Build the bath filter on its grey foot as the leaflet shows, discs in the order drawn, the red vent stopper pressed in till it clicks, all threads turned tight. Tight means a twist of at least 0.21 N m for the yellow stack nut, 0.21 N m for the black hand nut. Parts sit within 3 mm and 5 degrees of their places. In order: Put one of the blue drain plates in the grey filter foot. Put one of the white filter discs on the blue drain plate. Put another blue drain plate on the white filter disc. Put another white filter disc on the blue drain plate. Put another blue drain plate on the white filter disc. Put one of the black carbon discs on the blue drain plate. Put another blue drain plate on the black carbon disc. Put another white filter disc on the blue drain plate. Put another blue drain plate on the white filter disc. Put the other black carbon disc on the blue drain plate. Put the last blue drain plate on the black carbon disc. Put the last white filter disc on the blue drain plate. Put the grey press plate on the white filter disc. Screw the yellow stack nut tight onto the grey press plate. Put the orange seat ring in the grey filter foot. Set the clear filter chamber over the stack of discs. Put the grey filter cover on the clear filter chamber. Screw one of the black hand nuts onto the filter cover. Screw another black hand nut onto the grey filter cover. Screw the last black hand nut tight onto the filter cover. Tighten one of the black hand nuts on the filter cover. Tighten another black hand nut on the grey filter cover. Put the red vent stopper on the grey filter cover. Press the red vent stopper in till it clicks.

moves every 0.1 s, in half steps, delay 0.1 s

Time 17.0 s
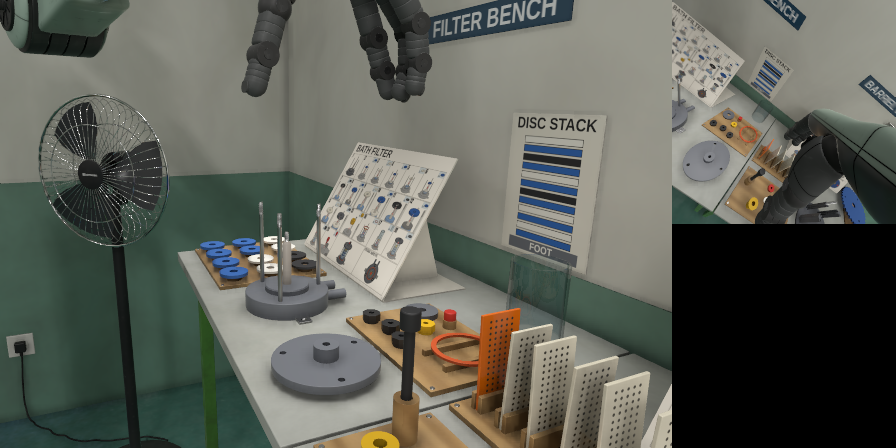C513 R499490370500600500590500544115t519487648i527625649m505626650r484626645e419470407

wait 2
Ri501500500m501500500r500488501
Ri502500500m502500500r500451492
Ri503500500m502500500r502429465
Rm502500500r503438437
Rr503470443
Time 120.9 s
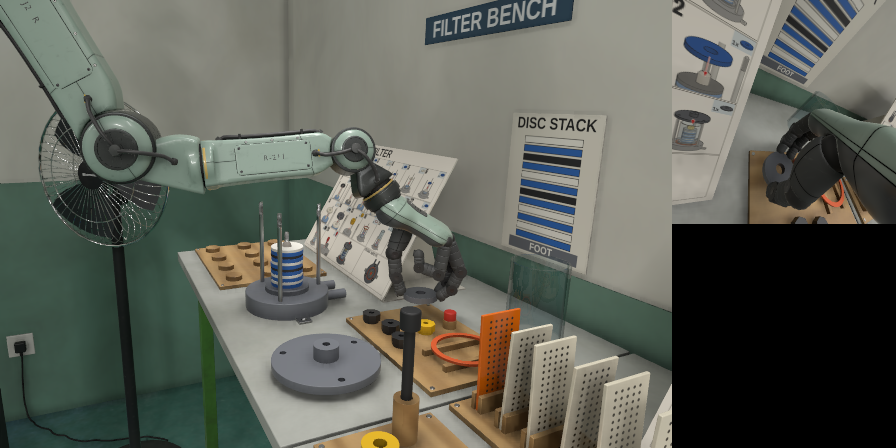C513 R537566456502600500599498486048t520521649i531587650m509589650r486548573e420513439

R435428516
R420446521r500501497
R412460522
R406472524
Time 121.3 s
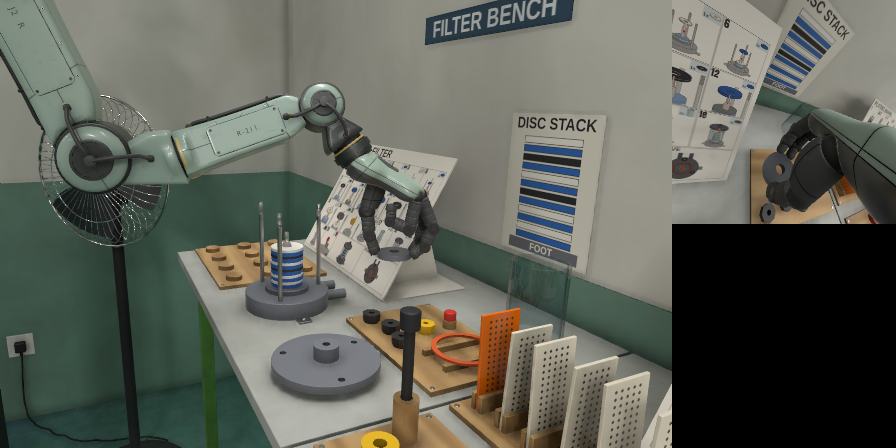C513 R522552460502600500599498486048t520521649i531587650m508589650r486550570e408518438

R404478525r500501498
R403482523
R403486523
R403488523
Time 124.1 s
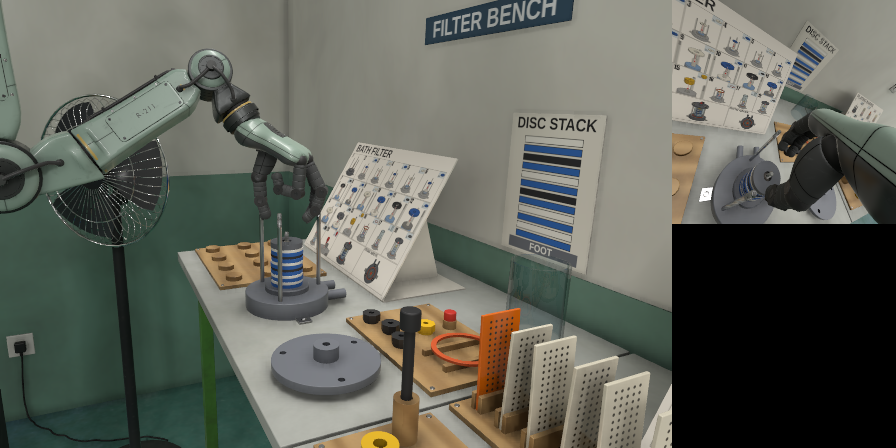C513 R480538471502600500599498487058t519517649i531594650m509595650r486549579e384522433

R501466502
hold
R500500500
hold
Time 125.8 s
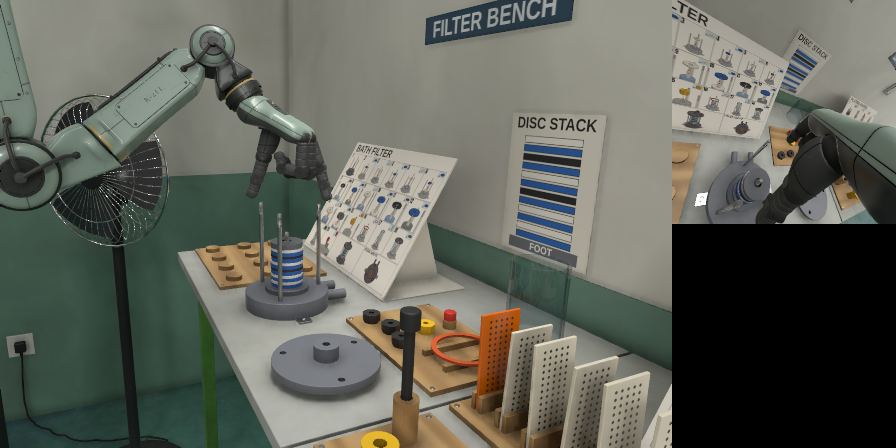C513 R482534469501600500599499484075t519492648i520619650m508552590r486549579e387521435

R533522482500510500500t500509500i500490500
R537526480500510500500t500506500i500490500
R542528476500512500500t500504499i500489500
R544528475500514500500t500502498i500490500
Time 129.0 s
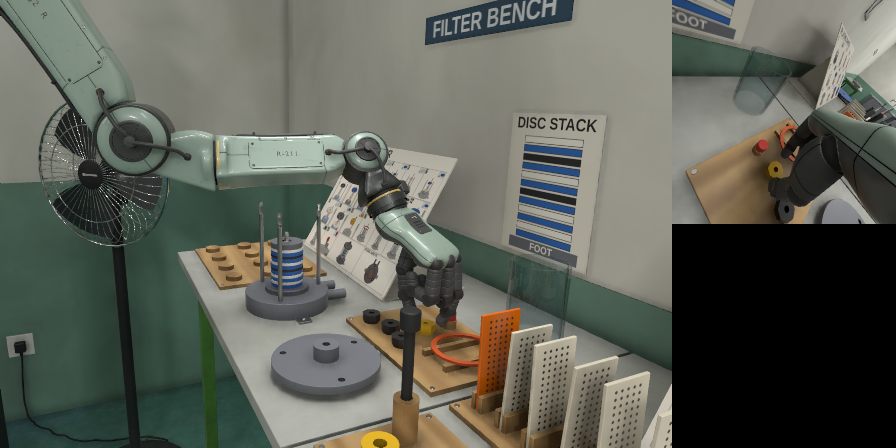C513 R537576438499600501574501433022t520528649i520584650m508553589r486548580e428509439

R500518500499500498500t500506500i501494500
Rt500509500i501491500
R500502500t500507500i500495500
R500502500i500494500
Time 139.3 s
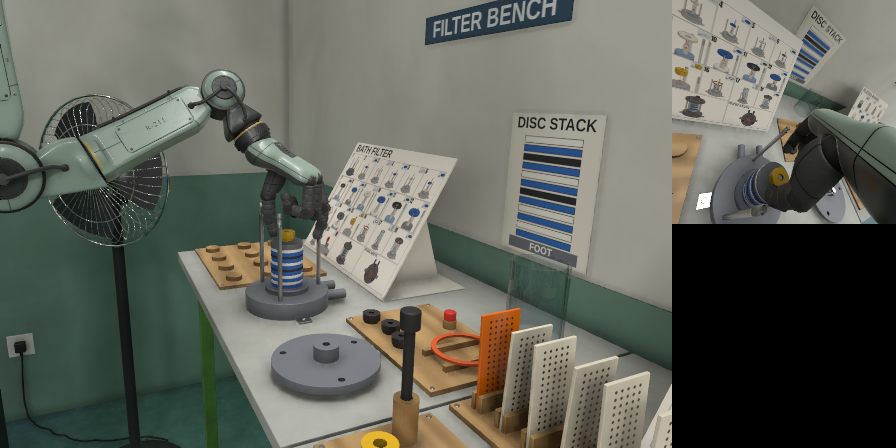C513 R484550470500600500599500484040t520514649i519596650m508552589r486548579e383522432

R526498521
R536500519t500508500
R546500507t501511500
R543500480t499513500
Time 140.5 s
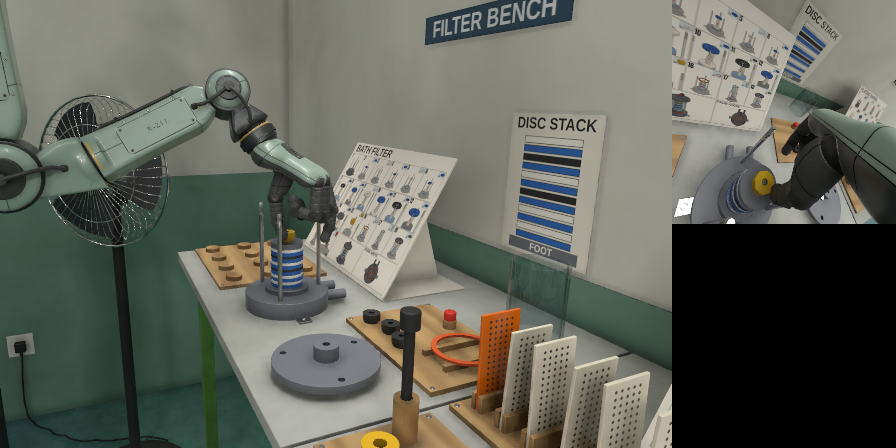C513 R486550467500600500599500484037t511518648i519596650m508552589r486548579e383522432

R520500542t512499500
R538498528t512505501
R547500508t508510501
R542500480t503511500
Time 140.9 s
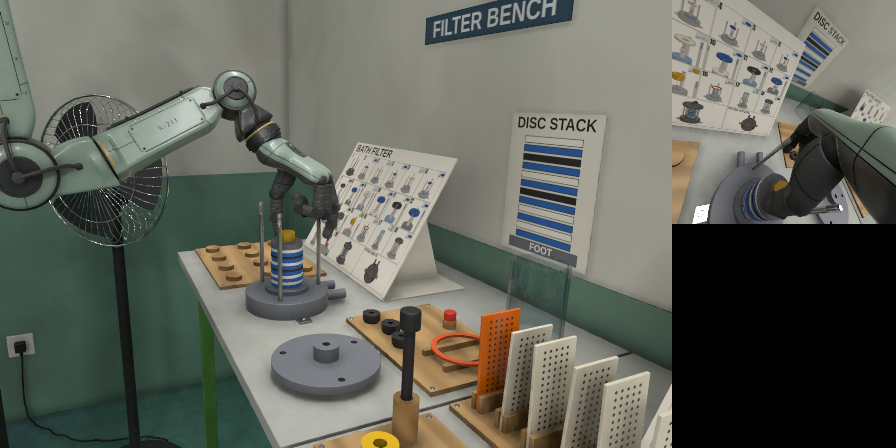C513 R490550474500600500599500484046t524508649i519596650m508552589r486548579e389521436

R526498459t500509500
R498498455t496503500
R474498463t495500500
R459500485t494496500
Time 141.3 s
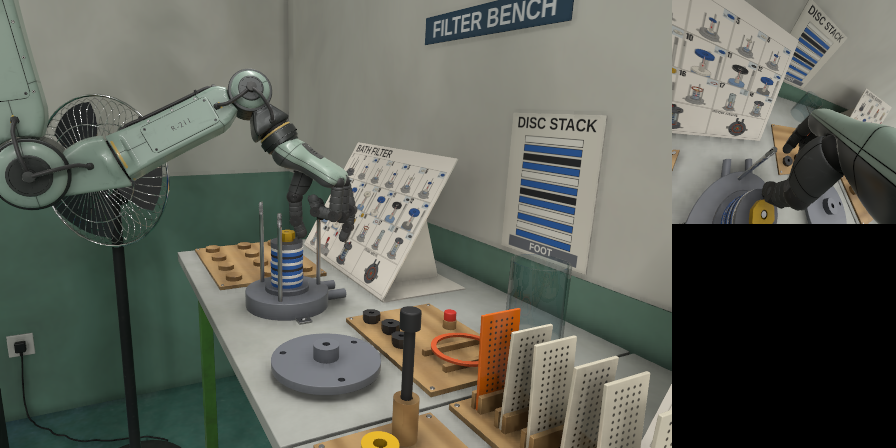C513 R493550465499600500599501484033t524521649i519596650m508552589r486548579e387522434

R456502508t495493500
R466502527t498490501
R479502537t502489501
R482500536t507491501
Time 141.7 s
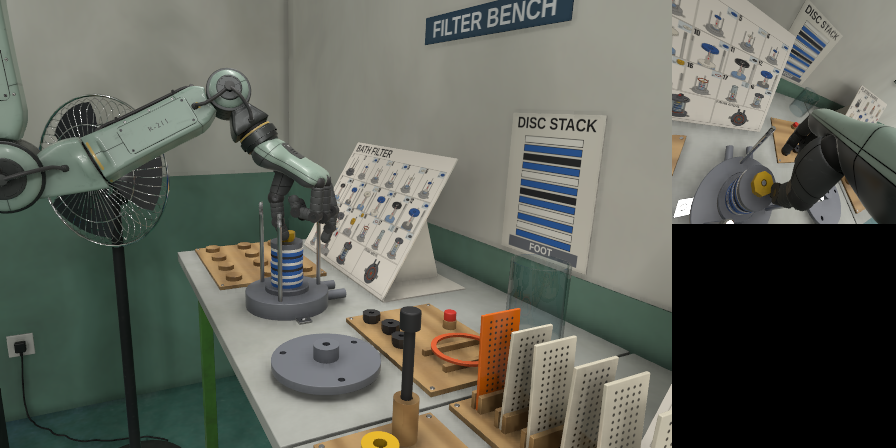C513 R486550467500600500599500484037t511517648i519596650m508552589r486548579e383522432

R482500525t510497501
R488500512t508500500
Rt502504500
Rt499505500
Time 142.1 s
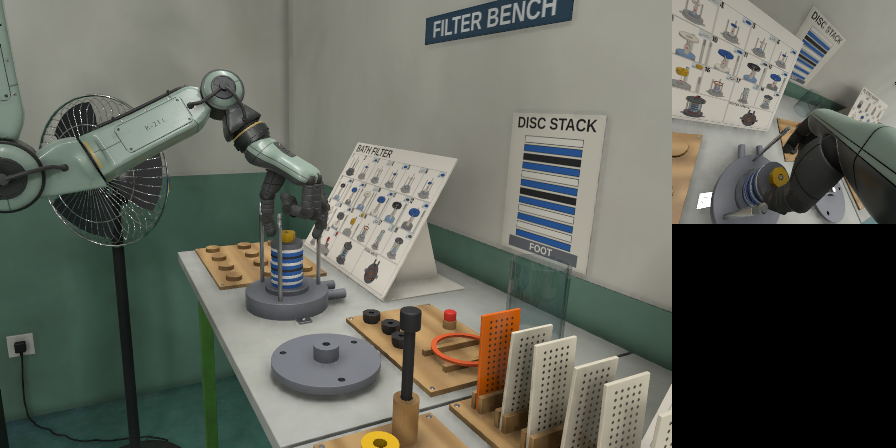C513 R483550471500600500599500484043t521512649i519596650m508552589r486548579e382522432

Rt498504500
Rt499501500i500498500
R496500502t499503500i500495500
R491498499t500506500i500492500
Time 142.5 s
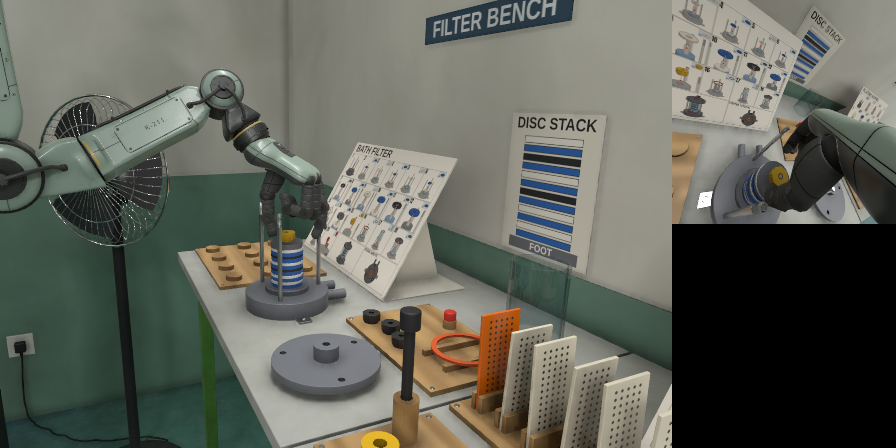C513 R483550471500600500599500484038t520516649i519595650m508552589r486548579e382522432

R490498498t500510500i500495500
R490498498t500509500i500494500
R491498499t500504500i500496500
R491498499t500503500i500496500
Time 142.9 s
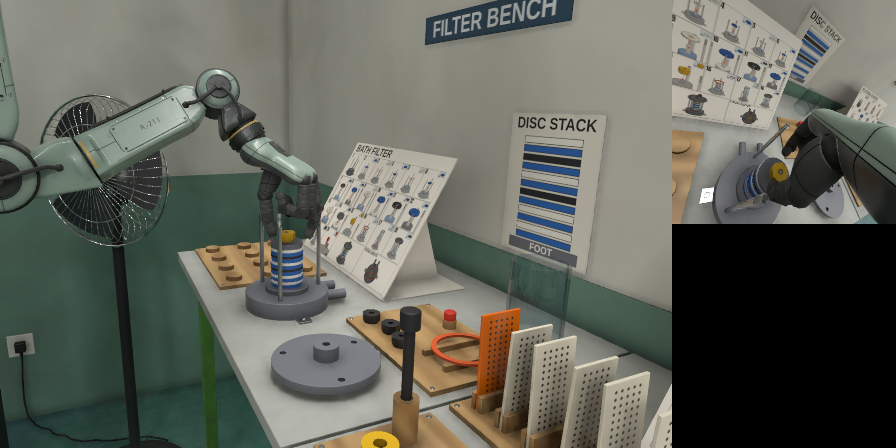C513 R480550471500600500599500484025t520525649i520588650m508552589r486548579e380522431

R496498500500490500500t500504499i500495499
R497500499498478501500t500501500i500499500
R499500498497472499500t500501500
R500500500499468498500t500499500
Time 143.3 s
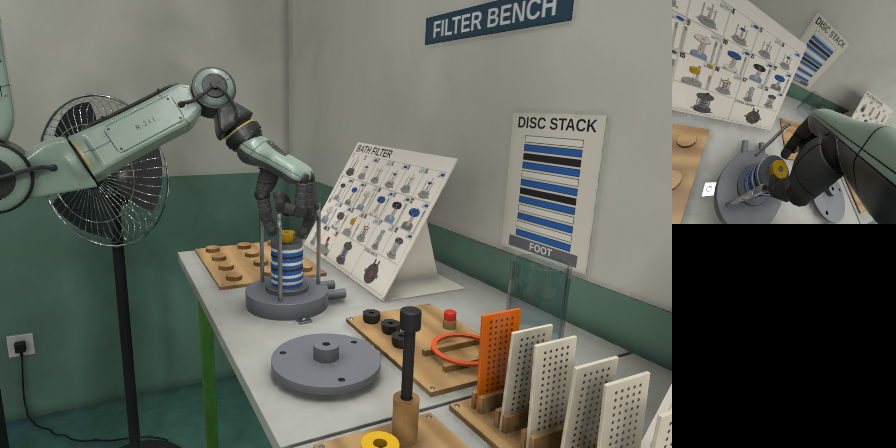C513 R480549471500600499600500495021t520528649i520584650m508552589r486548579e378522430

R501500502499464498500
R500500500499464498500
R500500500499464498500
R500500500497464499500
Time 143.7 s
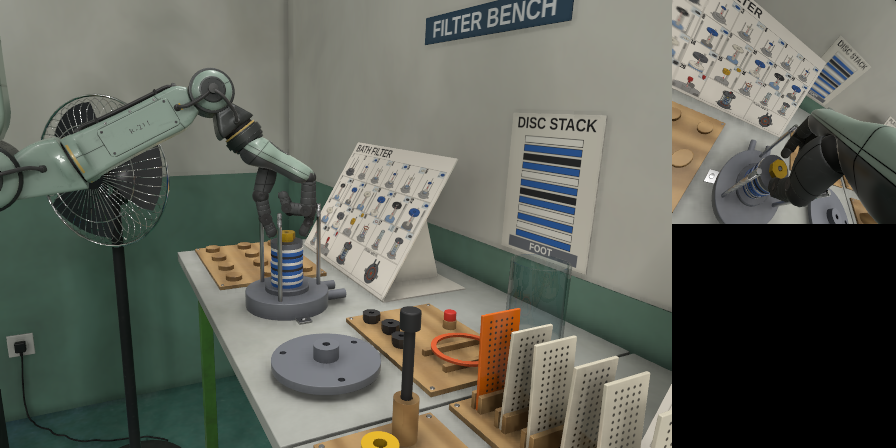C513 R480549471501600498598499522022t520527649i520585650m508552589r486548579e376522429

R500500500497464499500
R500500500499466498500
R499500498500466500500
R499500498498464501500
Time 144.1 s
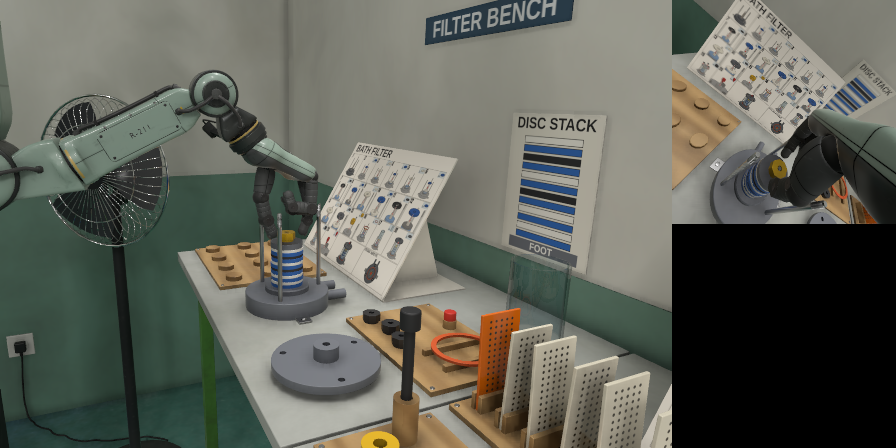C513 R480549471503600497588498548022t520527649i520585650m508552589r486548579e377522430

R500500500497464499500
R500500500499464498500
R500500500499464498500
R498502501497466499500
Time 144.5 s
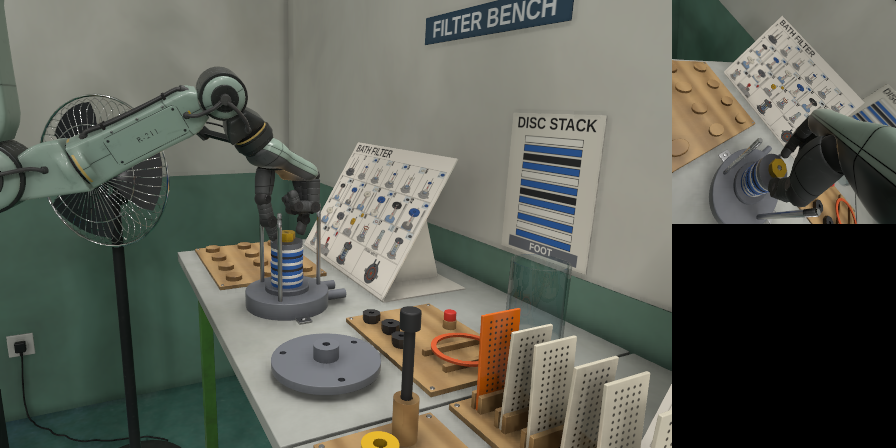C513 R480549471505600497571498571022t520527649i520585650m508552589r486548579e380522430

R500500500498466501500
R500500500498464501500
R500500500498464501500
R500500500497466499500
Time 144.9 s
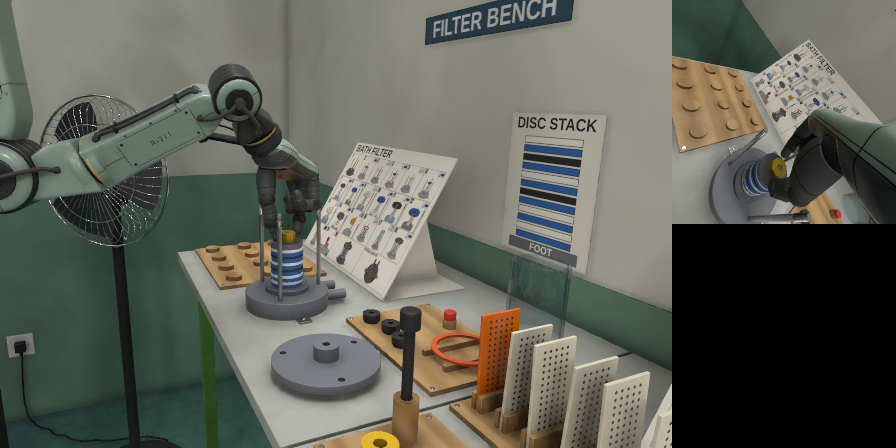C513 R479550471507600496549500587022t520527649i520585650m508552589r486548579e386522431

R499500498497472499500
R500500500500480500500
R500500500501490502500
hold
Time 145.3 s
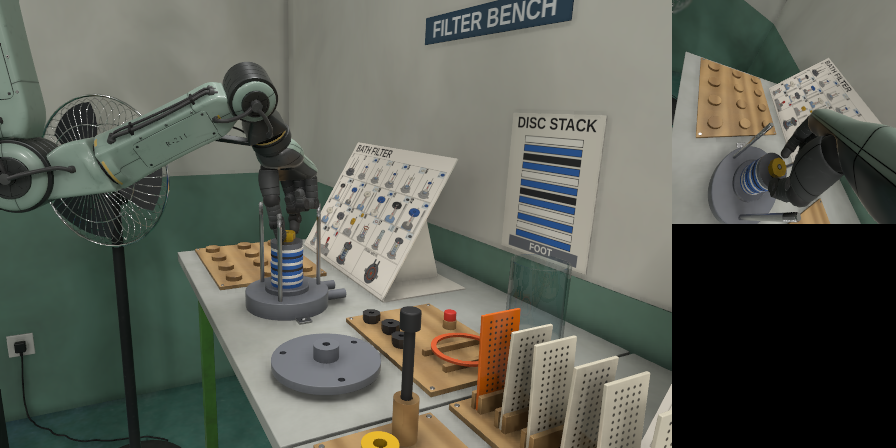C513 R480550471508600497531500595022t520527649i520585650m508552589r486548579e390521432

R500500500500500500500
R500500500
Rt500502500i500497500
R500500500t500505500i501494500
R498502501t500508500i501491500
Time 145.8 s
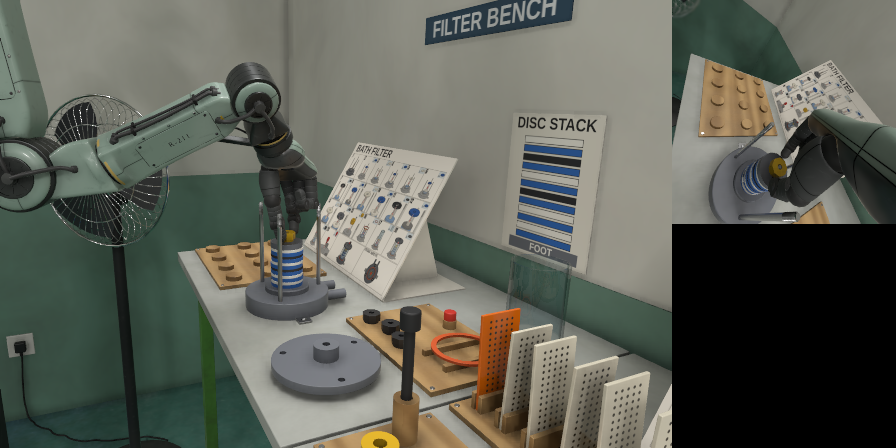C513 R480550471508600497531500595019t520529649i520582650m508552589r486548579e390521432

R498504501t500510500i501494500
R497504499t500509500i501494500
Rt501505499i501492498
R498504501500502500500t502518494i503478493m500500497r500501497
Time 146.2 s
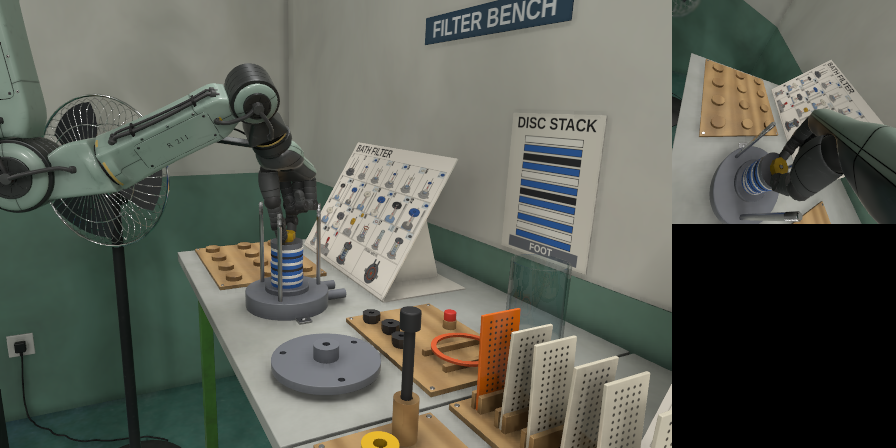C513 R479550471508600497531500595011t519535649i521578651m508552589r486548579e390521432

R498504501500514500500t504530488i506465485m500500496r500500496
R498504501500526500500t505535486i507464484
R498502501500532500500t505536485i507463483m500500496r500500497
R497502499500534500500m500500496r500500497
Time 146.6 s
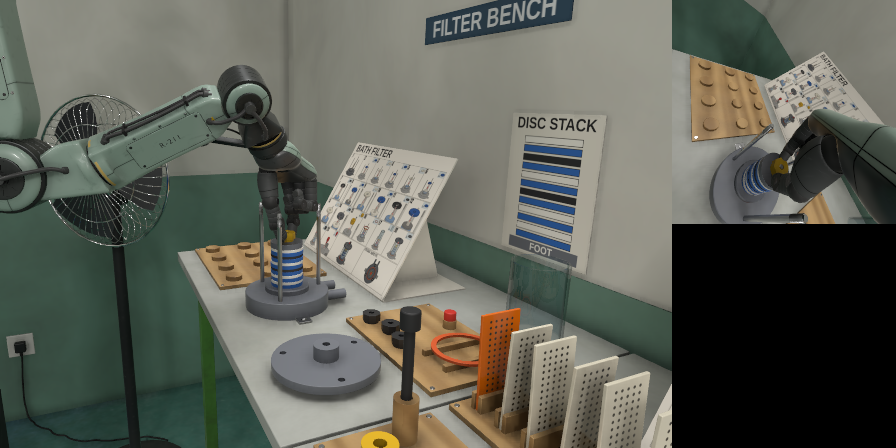C513 R479550471508600496546500589010t518535648i521576650m508552585r486548575e385522431

R498502501500536500500i507463484r500500497
R498502501500536500500m500500496r500501497
R498502501499534498500t507536486m500500496r500501497
R498502501497534499500
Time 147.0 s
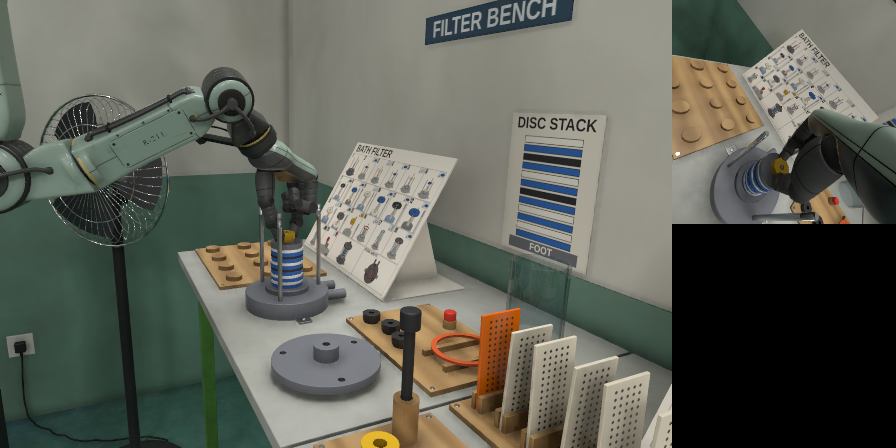C513 R479550471507600494568500573010t517535648i521576650m509553580r486549571e380522430

R498502501498534501500t508536486m500500497r500501497
R500502500500534500500
R498502501500534500500m500501498r500501498
R498502501500536500500
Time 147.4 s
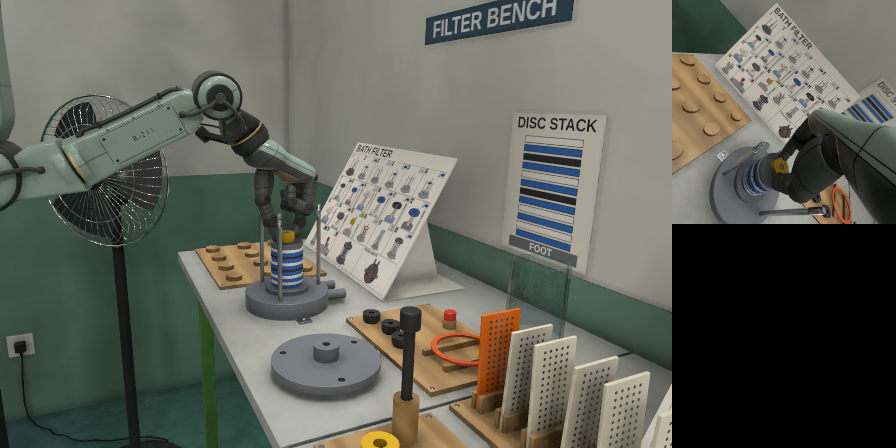C513 R479550471505600493585500553010t518535648i521576650m509553577r486550568e377522429

R498502501500534500500
R498502501498534501500
R498502501498534501500
R498502501500534500500
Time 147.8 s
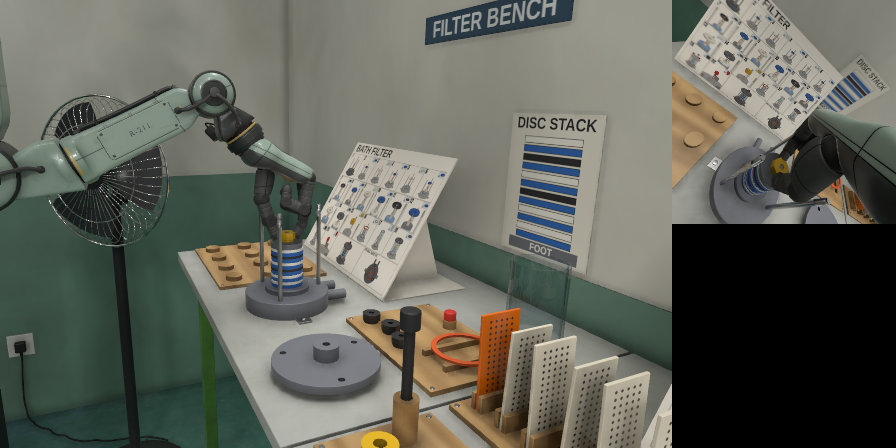C513 R479550471503600492596500529010t518535648i521576650m509554576r486551568e376522429

R498502501500534500500
R498502501498532501500
R498502501498520501500
hold
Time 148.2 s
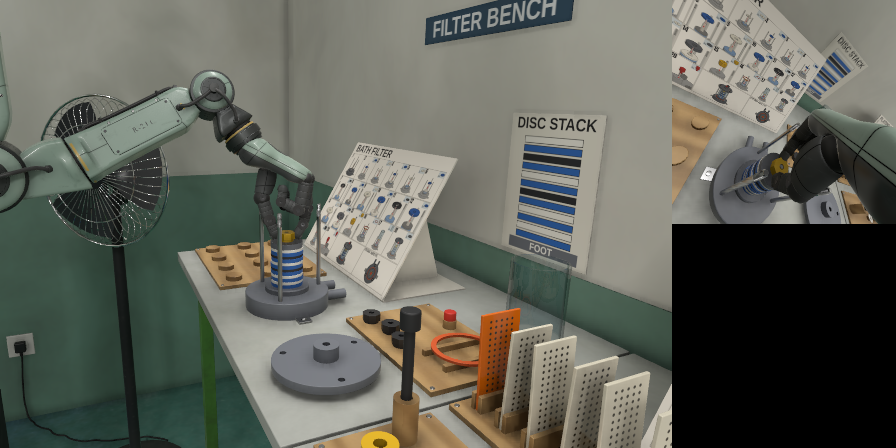C513 R479550471501600491600499508010t518535648i521576650m509554576r486551568e378522430

R498502501501502502500t509536486r500501499
hold
R498502501500502500500
R498502501498514501500
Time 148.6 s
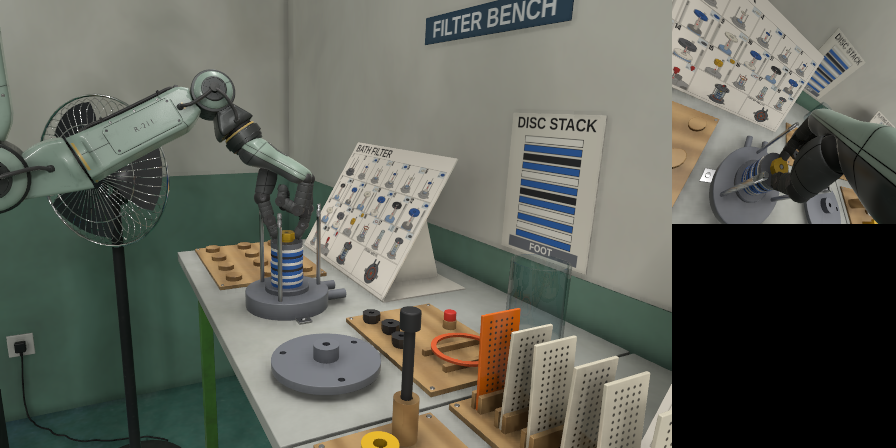C513 R479550471501600491600499506010t520535648i521576650m509554576r486552567e378522430

R498502501499528503500
R499502503501532502500
R499502503500534500500
R499502503500534500500
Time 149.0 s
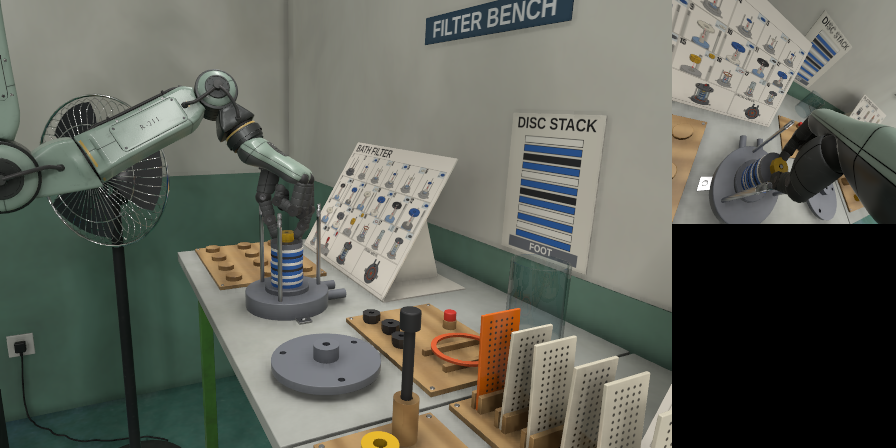C513 R479550471499600492599500483010t520535648i521576650m509554576r486552567e381522432

R499502503498532501500
R499502503498520501500
hold
R499502503501502502500
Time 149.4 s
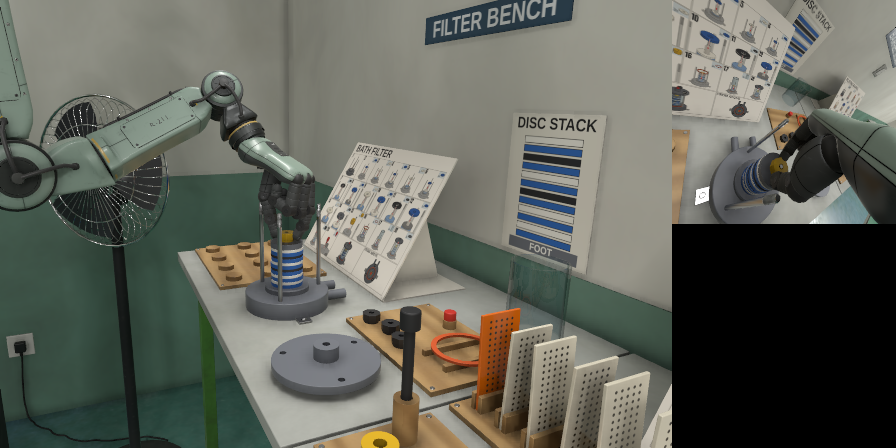C513 R479550471498600491595499468010t521535648i521576650m509554576r486552567e384522434

hold
hold
R499502503500514500500
R499502503500530500500t505535486i507464484
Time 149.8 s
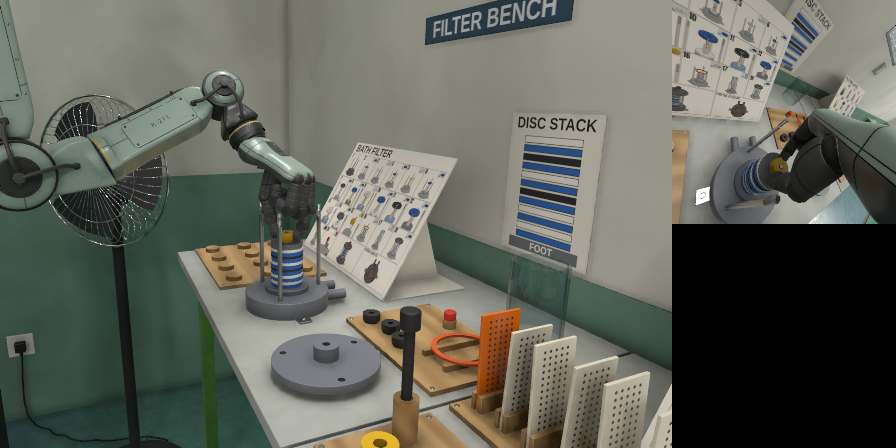C513 R479550470497600492593500464010t521535648i521576650m509554576r486552567e385522435

R499502503501536502500
R499502503499538503500
R499502503498538501500
R499502503500534500500
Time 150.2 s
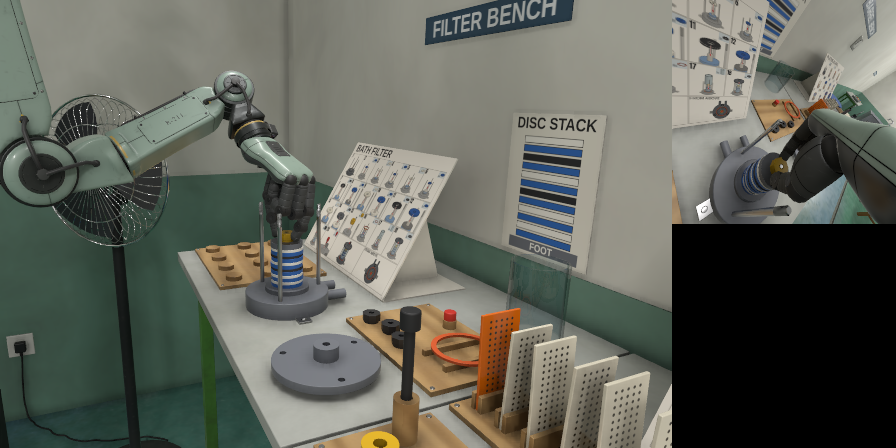C513 R479550471495600493579500439010t518536648i521576650m509554576r486552567e391521440

R498502501501520502500
Rt509536486i507463484
hold
hold
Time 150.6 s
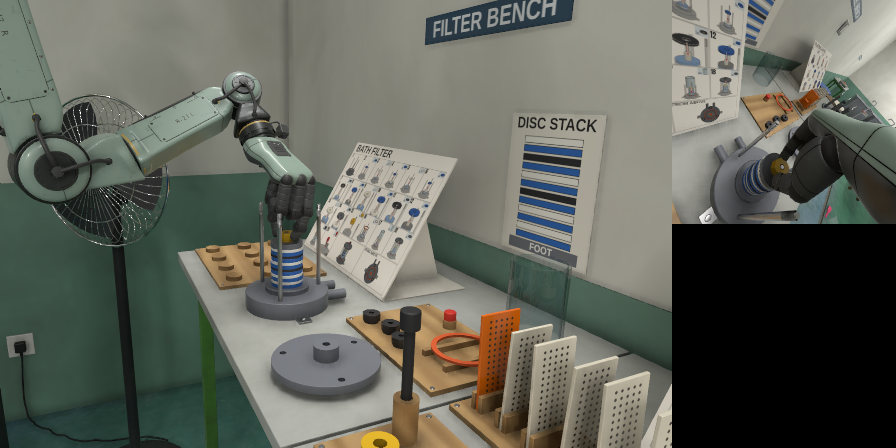C513 R479550471494600494574500433010t516536648i521576650m509554576r486552567e393520441

R497502499499512503500t510535486i506464484
R498502501501524502500
R498502501502526499500
R497502499501524497500t513534486
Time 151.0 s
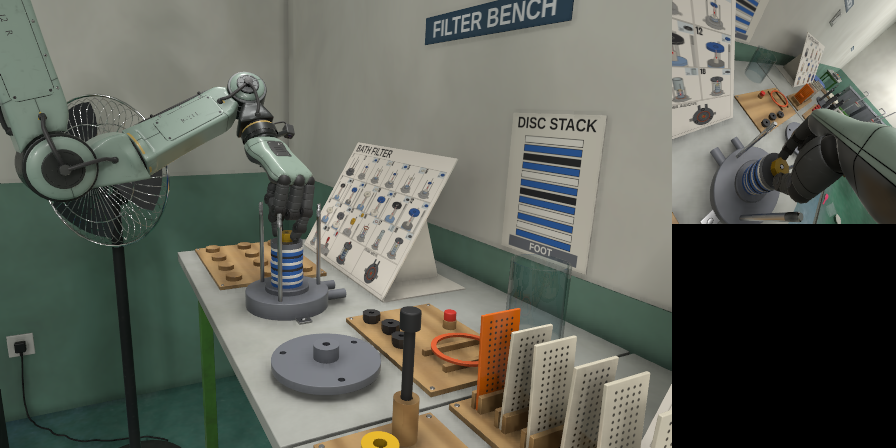C513 R479550471494600495565500424009t515536648i523576650m509554576r486552567e395520443

hold
R496502500501506502500t515535486
hold
Rt516536486i504464484
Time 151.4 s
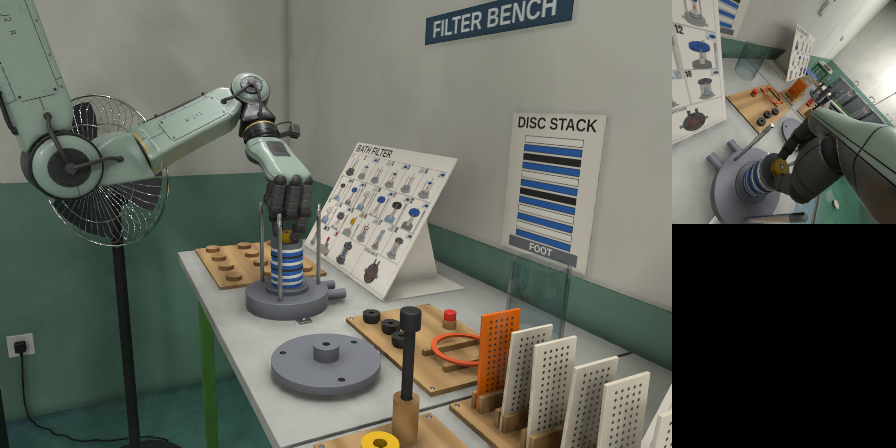C513 R479550471495600496560499420009t514536648i523576650m509554576r486552567e396519444

Rt513528491i503472489
Rt504510498i500490497
R498504501t500499500i499500500
R501504502i496501500
R498502501t500499500
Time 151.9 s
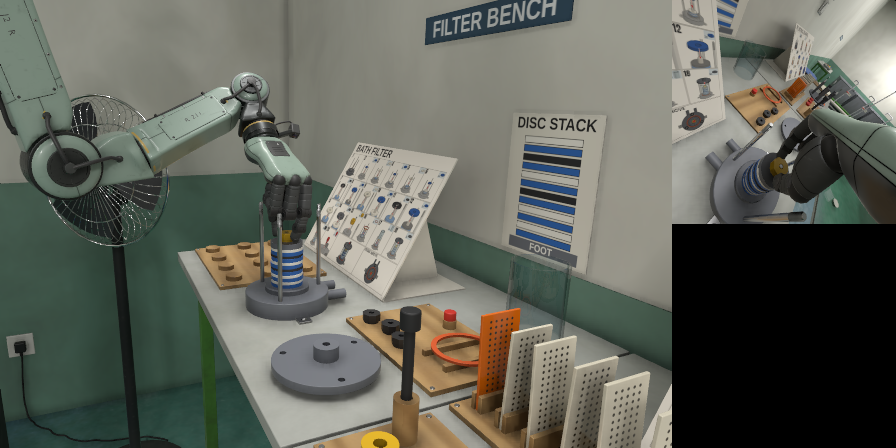C513 R479550471495600496560499420012t513535648i524577651m509554576r486552567e397519444

R498500501t501499500i499500500
R497498499500500500500t501497500i500502500
R497498499t502493500i498506499m500499504r500499504
R498492501500498500500t504493500i498508498m500499508r500499506
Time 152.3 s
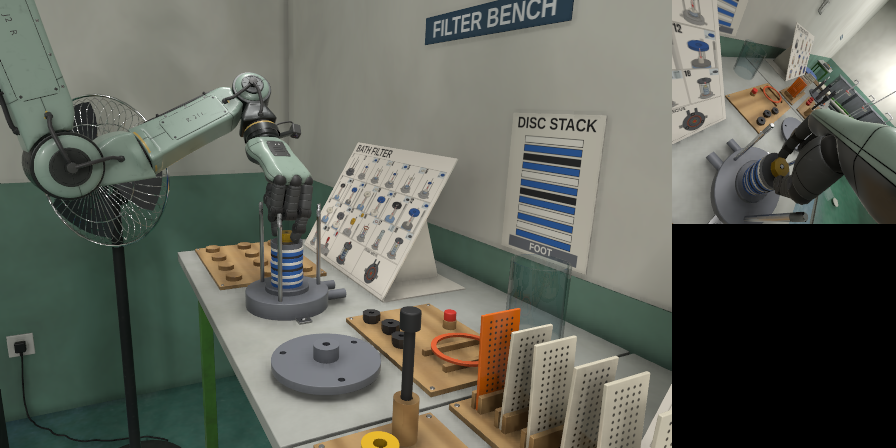C513 R479550471495600496560500420015t514532648i523580651m509554576r486552567e396519444

R498468501501494493500t504496501i496507499m500498509r500499506
R501444497503492488500i498502500m499500507r500499507
R519434483502490490500t502501501m499500506r500499506
R541440470499492498500i500498500r500498505
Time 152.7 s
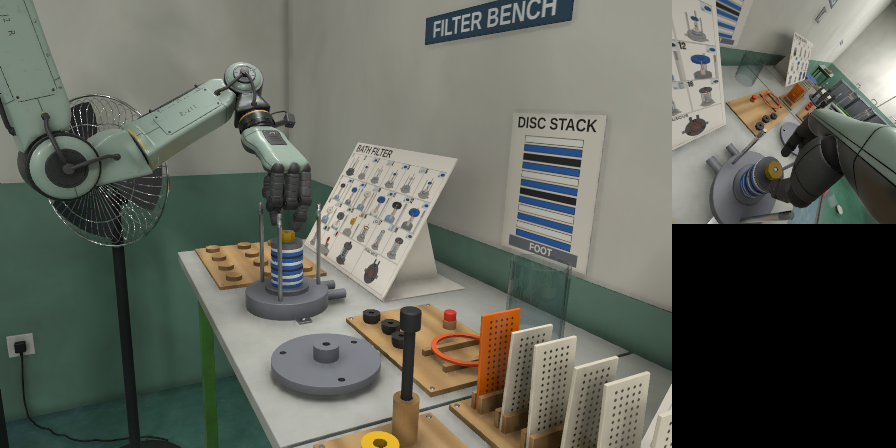C513 R480542470501600497563497423023t518527649i520587650m508552586r486550575e396520443

R565472458499496507500r500499503
R580506447498496512500
R584524441499494507500
R580532442500490500500
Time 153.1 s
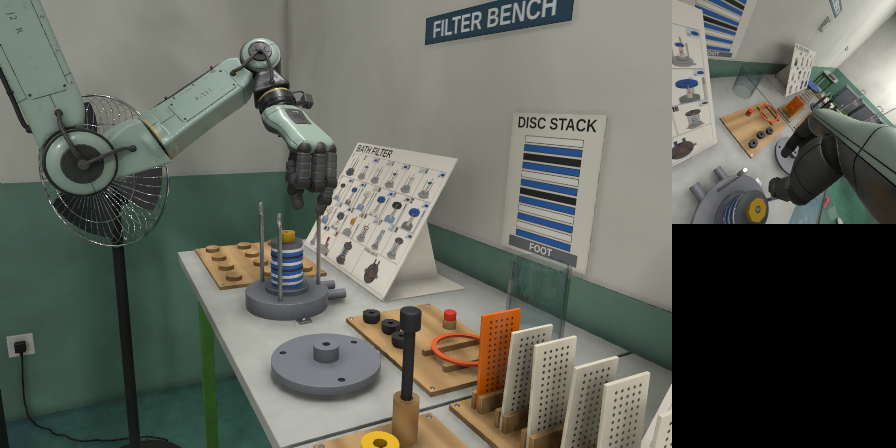C513 R494538460495600496567500426022t519528649i520586650m508552589r486549579e406517444

R576536444503488497500
R574540445503488497500
R576542444502486495500
R577542446500486496500
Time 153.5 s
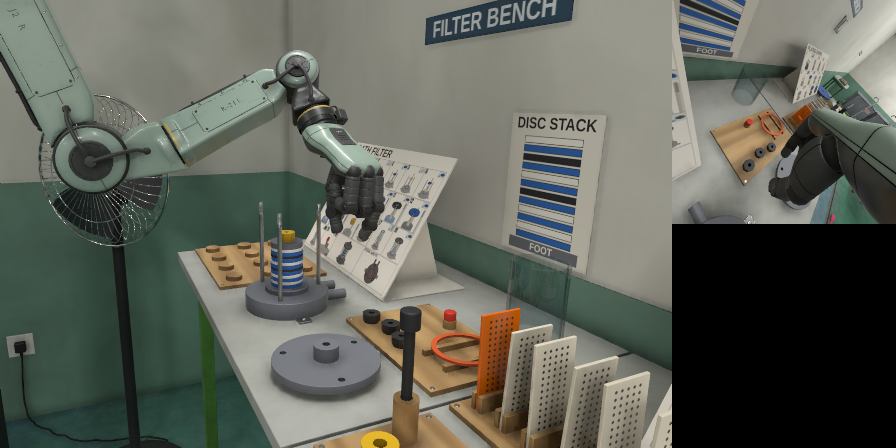C513 R511546447495600498573502432022t519528649i520586650m508552589r486549579e412516440

R574544445500488496500
R574544445502488495500
R574542445502488495500
R577542446502488495500
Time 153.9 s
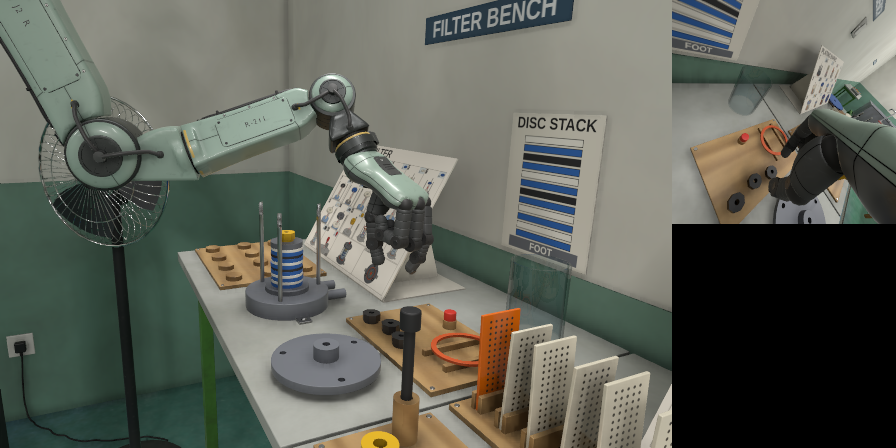C513 R528555435497600498580501440022t519528649i520586650m508552589r486549579e421513436

R577542446502488495500
R573542447503488497500
R562536457501490497500
R545526468500492496500
